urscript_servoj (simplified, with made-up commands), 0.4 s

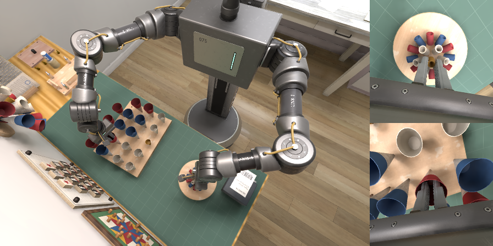R joints 106 25 -128 70 -65 24 -125, 632 -321 121, 0 0 -100, 99 -16 0, 10. L joints 95 21 -107 85 -67 5 92, 589 150 82, 7 -12 -99, -89 -45 0, 15. Torso joints 714. Base. Camera 665 190 925, -32 -25 -91, -49 87 -7
right: servoj([1.8550, 0.4408, -2.2410, 1.2277, -1.1339, 0.4180, -2.1859])
right: rq_move(231)
left: servoj([1.6561, 0.3672, -1.8623, 1.4862, -1.1773, 0.0951, 1.5988])
left: rq_move(220)
set_torso([0.714])
set_base([0.000, 0.000, 0.0000])

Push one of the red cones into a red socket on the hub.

right: servoj([1.8519, 0.4393, -2.2414, 1.2252, -1.1317, 0.4173, -2.1858])
right: rq_move(227)
left: servoj([1.6580, 0.3669, -1.8603, 1.4839, -1.1799, 0.0965, 1.6030])
left: rq_move(233)
set_base([0.000, 0.000, 0.0003])
